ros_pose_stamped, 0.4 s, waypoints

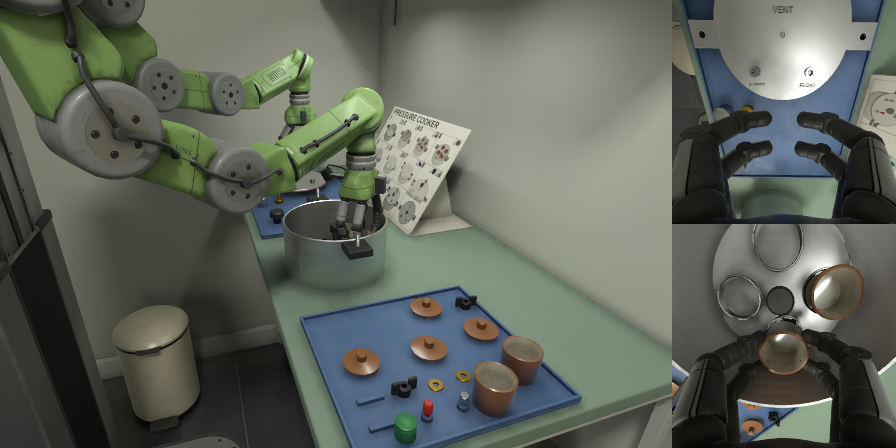R 510 43 88, 0 0 -100, 73 68 0, 37, tips 19 -26 146, 18 27 146, -18 26 146, -18 -26 146. L 503 531 146, 0 0 -100, 100 -1 0, 24, tips 18 20 131, 18 -20 131, -18 -20 131, -18 20 131. Base. Camera 225 -689 465, 28 87 -41, 95 -31 -1
right_pose: {position: {x: 0.5099, y: 0.0432, z: 0.0876}, orientation: {x: 0.400, y: 0.917, z: -0.002, w: 0.001}}
right_gripper: {position: 0.0370}
right_thumb: {thumb_x: 0.0186, thumb_y: -0.0262, thumb_z: 0.1464}
right_index: {index_x: 0.0184, index_y: 0.0267, index_z: 0.1464}
right_middle: {middle_x: -0.0184, middle_y: 0.0265, middle_z: 0.1462}
right_ring: {ring_x: -0.0184, ring_y: -0.0262, ring_z: 0.1460}
left_pose: {position: {x: 0.5028, y: 0.5311, z: 0.1455}, orientation: {x: -0.710, y: -0.704, z: 0.002, w: 0.000}}
left_gripper: {position: 0.0239}
left_thumb: {thumb_x: 0.0184, thumb_y: 0.0199, thumb_z: 0.1307}
left_index: {index_x: 0.0184, index_y: -0.0200, index_z: 0.1307}
left_middle: {middle_x: -0.0184, middle_y: -0.0200, middle_z: 0.1308}
left_ring: {ring_x: -0.0184, ring_y: 0.0199, ring_z: 0.1305}
base: {forward: 0.0000, left: 0.0000, turn_left: 0.000}

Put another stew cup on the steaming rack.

right_pose: {position: {x: 0.5111, y: 0.0432, z: 0.0735}, orientation: {x: 0.399, y: 0.917, z: -0.003, w: 0.001}}
right_gripper: {position: 0.0230}
right_thumb: {thumb_x: 0.0186, thumb_y: -0.0110, thumb_z: 0.1419}
right_index: {index_x: 0.0204, index_y: 0.0037, index_z: 0.1384}
right_middle: {middle_x: -0.0164, middle_y: 0.0045, middle_z: 0.1392}
right_ring: {ring_x: -0.0164, ring_y: -0.0043, ring_z: 0.1391}
left_pose: {position: {x: 0.5023, y: 0.5311, z: 0.1456}, orientation: {x: -0.712, y: -0.702, z: 0.002, w: 0.000}}
left_gripper: {position: 0.0247}
left_thumb: {thumb_x: 0.0184, thumb_y: 0.0200, thumb_z: 0.1310}
left_index: {index_x: 0.0184, index_y: -0.0205, index_z: 0.1307}
left_middle: {middle_x: -0.0184, middle_y: -0.0205, middle_z: 0.1307}
left_ring: {ring_x: -0.0184, ring_y: 0.0203, ring_z: 0.1307}
base: {forward: 0.0002, left: -0.0001, turn_left: -0.001}
